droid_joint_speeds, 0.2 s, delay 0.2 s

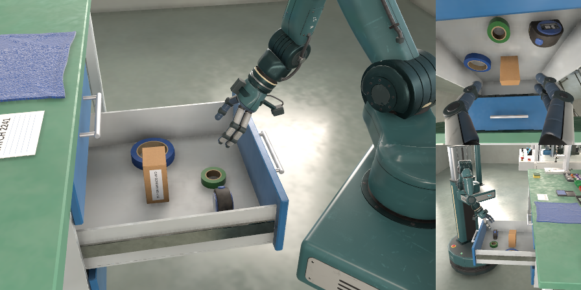R joints 58 -37 35 127 90 32 121, 481 -122 172, 43 40 -80, -69 73 0, 84, tips 0 -50 122, 10 48 123, -10 48 123. Torso joints 500. Camera 7 592 751, 46 -67 -59, -82 -57 0

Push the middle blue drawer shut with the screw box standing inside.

[0.49, 0.25, 0.31, -0.04, -0.21, 0.42, -0.57, 0.21, 0.000, 0.000, 0.000, 0.000, 0.000, 0.000, 0.000, 0.000, 0.000, 0.000]
